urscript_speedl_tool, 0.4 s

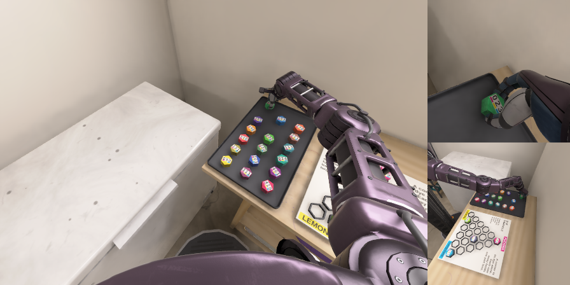R 263 511 577, 0 100 0, 24 0 97, 32, tips 13 17 105, 20 61 106, 5 62 105, -8 34 55, -18 33 50. Base. Camera 1385, 0 82 57, 100 0 0

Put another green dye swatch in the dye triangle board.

speedl(in_tool([-0.015, -0.009, -0.064, 0.00, 0.00, -0.02]), a=5)
rq_move(205)
set_thumb([0.000, 0.013, -0.003])
set_index([-0.001, -0.010, -0.003])
set_middle([0.000, -0.006, -0.003])
set_ring([0.000, 0.000, -0.003])
set_little([0.002, 0.000, -0.004])
set_base([0.000, 0.000, 0.000])
